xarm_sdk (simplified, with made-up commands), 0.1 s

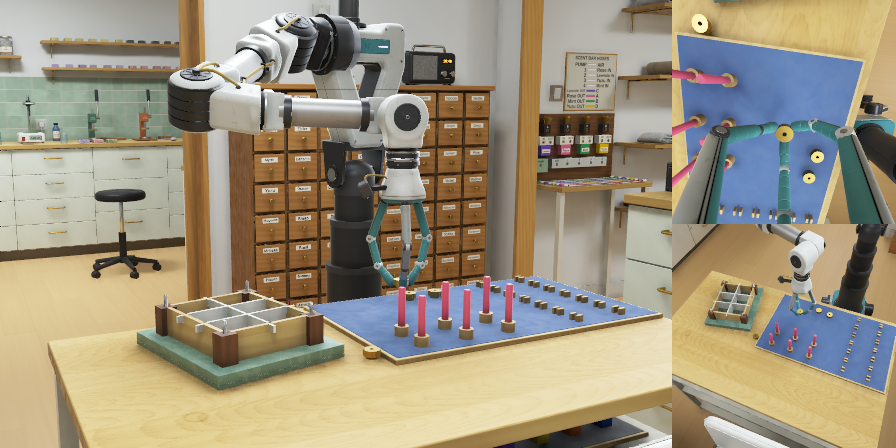R 468 -258 831, 0 0 -100, -85 53 0, 22, tips 0 -16 199, 15 9 199, -15 9 199. Base. Camera 1464 -1134 1145, -80 58 -16, 59 81 0
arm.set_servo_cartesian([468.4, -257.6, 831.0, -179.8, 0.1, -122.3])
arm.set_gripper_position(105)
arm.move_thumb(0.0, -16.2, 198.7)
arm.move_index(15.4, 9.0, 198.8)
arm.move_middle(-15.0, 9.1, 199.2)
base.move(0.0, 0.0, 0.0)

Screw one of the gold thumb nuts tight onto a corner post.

arm.set_servo_cartesian([461.8, -284.0, 835.7, -179.9, 0.2, -121.8])
arm.set_gripper_position(34)
arm.move_thumb(0.0, -3.4, 194.5)
arm.move_index(-1.8, -0.6, 192.4)
arm.move_middle(2.1, -1.6, 192.9)
base.move(0.0, 0.1, 0.0)
